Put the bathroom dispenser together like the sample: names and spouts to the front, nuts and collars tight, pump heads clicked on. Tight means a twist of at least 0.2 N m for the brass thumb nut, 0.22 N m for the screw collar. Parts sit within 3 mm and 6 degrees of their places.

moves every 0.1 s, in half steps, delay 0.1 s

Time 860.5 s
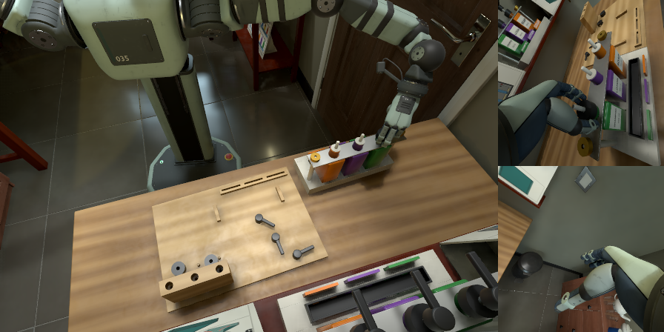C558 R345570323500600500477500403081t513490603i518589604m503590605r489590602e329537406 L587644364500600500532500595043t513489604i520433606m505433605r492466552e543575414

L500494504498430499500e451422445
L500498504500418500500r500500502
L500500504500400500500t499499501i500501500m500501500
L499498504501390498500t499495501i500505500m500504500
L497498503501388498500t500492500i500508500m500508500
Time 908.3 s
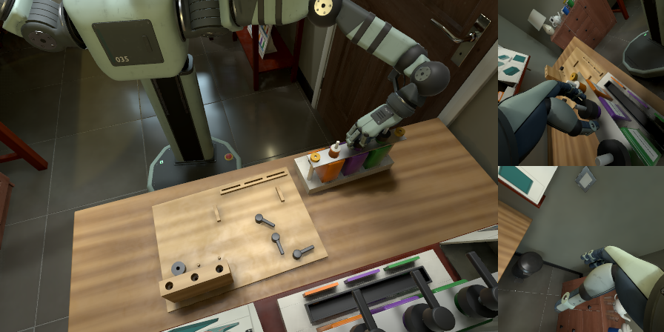C558 R345570323500600500477500403081t513490603i518589604m503590605r489590602e329537406 L571642359501600499591499542044t512489604i520433605m505432605r491466555e544582411

L492498499499422502500e472430478
L494496500499412502500
L499494502500400500500
L502496505501394498500
L502498507499392497500
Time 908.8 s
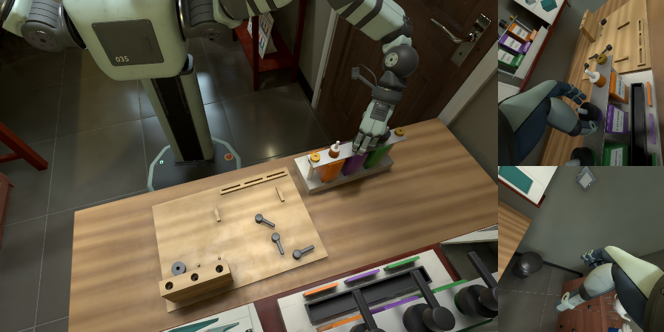C558 R345570322500600500477500403081t513490603i518589604m503590605r489590602e329537406 L570642358500600500523500597044t512489604i520433605m505432605r491466555e531557404

L500500506499390497500
L499500504500390500500t500498500i500501500m500501500
L497500501500392500500t500495500i500505500m500505500
L497498501501392498500t500492500i500508500m500508500
L497498501501392498500t500490500i500510500m500510500
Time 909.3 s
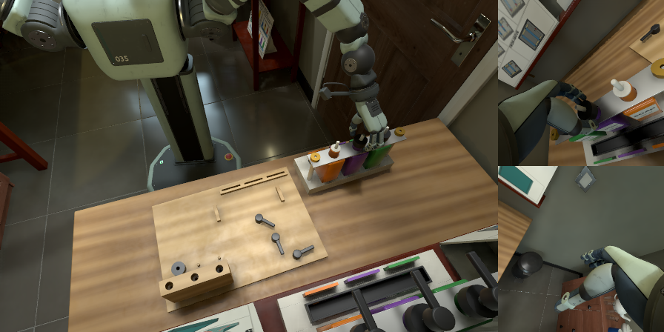C558 R345570323500600500477500403081t513490603i518589604m503590605r489590602e329537406 L571642359500600500439500579038t512486604i520436605m505435605r491466555e514546396

L496500499500400500500t501496500i500501500m500501500
L498500499500468500500t501493499i500502500m500502499r500500498
L499502502500550500500t502489498i499503499m500504498
L502502505499598502500t501491498i499505499r500500497
L503500503499610502500t500490498i499507499m500507499
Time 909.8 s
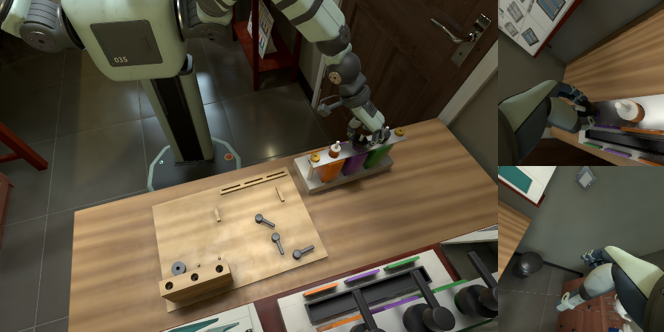C558 R345570322500600500477500403081t513490603i518589604m503590605r489590602e329537406 L570642359500600500428500570028t513480604i520440605m505439605r491466553e509544393

L502500501500612500500r500500498
L499500497500614500500t499490498r500500498
L496500499500612500500i500505499m500506498r500500498
L498500499499612502500
L497500501499610502500r500499498
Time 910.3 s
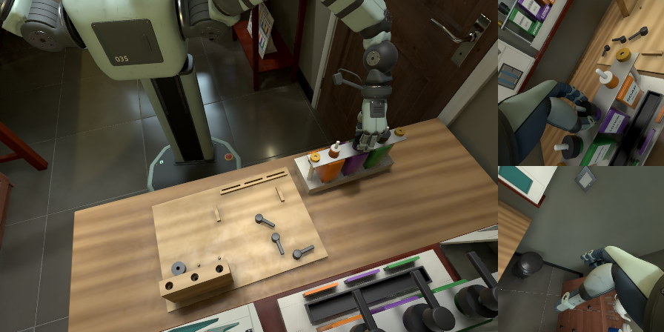C558 R345570322500600500477500403081t513490603i518589604m503590605r489590602e329537406 L570642359501600500519500598028t514481605i520442605m505441605r491466550e530556404

L497502501497608501500
L499502502498598499500
L503500503499582497500t498488497m500504499r500499498e547598533
L503500503501574498500t498490498i500503499m500503499e525566518
L499498504500584500500t499496500i500501500m500501500r500500499e508548490
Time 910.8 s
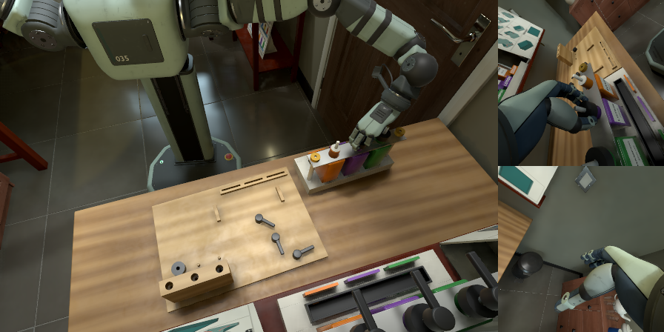C558 R345570323500600500477500403081t513490603i518589604m503590605r489590602e329537406 L571642359502600499582499558027t514481604i520441605m505441605r491464548e543577411

L497498503499594502500t500501500i500501500m500501500r500501501
L497498501499548502500t500501500i499500500m500500499
L497498501500474500500t500501500m500500499
L499498504501426498500t499501500i500499500m500499500
L498498506500418500500t499502500i500498500m500497501e497456520
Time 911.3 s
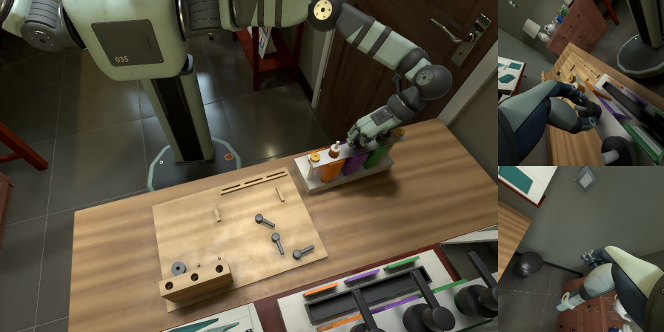C558 R345570322500600500477500403081t513490603i518589604m503590605r489590602e329537406 L571643359502600499591499541031t514484605i520440605m505440604r491465548e544581411

L495498502499422502500t499506500i500493500m500494501r500500502
L494498500499418502500i500492500m500494500r500501504
L496498499499406502500t499504500i500495500m500495500r500501505
L501496503500396500500t500501500r500501504
L502496507501392498500r500500503
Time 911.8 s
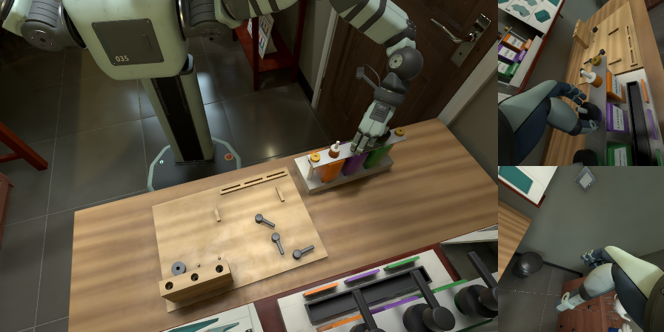C558 R345570322500600500477500403081t513490603i518589604m503590605r489590602e329537406 L570642358500600500534500594044t513489605i520433605m505433605r491466553e533560406

L502498507501392498500
L499500504501392498500
L497500501501392498500t500496500i500503500m500503500r500500501e416456451
L497500501501392498500t500493500i500506500m500506500
L497500501500392500500t500490500i500509500m500509500
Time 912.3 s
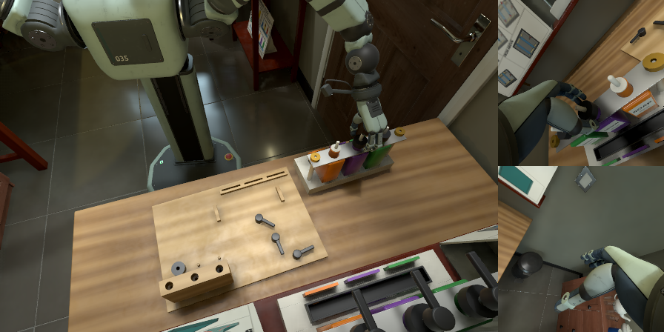C558 R345570322500600500477500403081t513490603i518589604m503590605r489590602e329537406 L571642359500600500441500581038t513486605i520435605m505435605r491466555e513545395

L497498501500390500500t500495500i500505500m500505500
L497498501499406497500t500496500i500506500m500505500
L498500499499446497500t501497499i499502499m500502499
Lt501493498i499503499m500504498r500500498
L499500502t502488497i499504499m500505498
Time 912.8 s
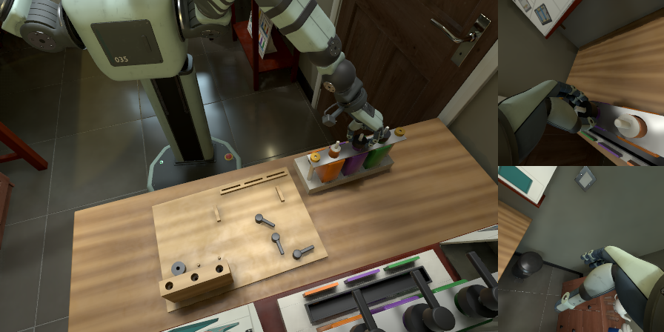C558 R345570322500600500477500403081t513490603i518589604m503590605r489590602e329537406 L570642359501600499405501530029t512482605i520441605m505440605r491466555e499545385

Li499505499r500500497
Li499506499
L497498501500502500500m500506499r500500498
L499500502502536501500r500500498
L499500504501578503500t502489498r500500498
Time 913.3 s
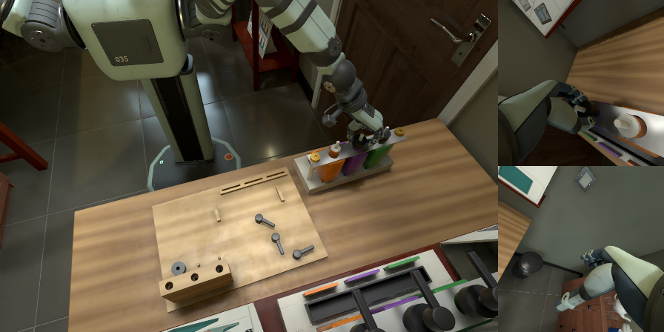C558 R345570322500600500477500403081t513490603i518589604m503590605r489590602e329537406 L570642359501600500408500539028t513481604i520441605m505440605r491466552e501545386

L500500504499602502500
L501500503497608501500t500489498m500505498r500500498
L499500502498612499500
L500500500500612500500
L498498499500612500500r500499498
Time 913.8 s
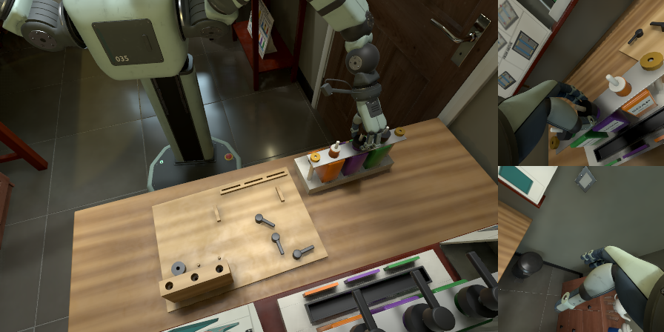C558 R345570323500600500477500403081t513490603i518589604m503590605r489590602e329537406 L571642359500600500479500598028t514481604i520441605m505441605r491466549e522549401

L498498499500610500500
L497500501497608501500
L497500501499606502500
L497500503500596500500t498489498r500499499
L499500502499582497500e547598529
